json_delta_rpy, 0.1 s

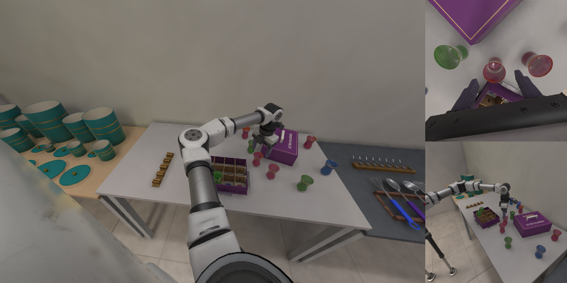R 822 80 116, 1 0 -100, -40 -92 0, 72. Base. Camera 244 41 632, 66 37 -65, 49 -87 0

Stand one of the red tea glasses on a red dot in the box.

{"arm": {"position": {"x": 0.3, "y": 0.3, "z": -9.9}}}
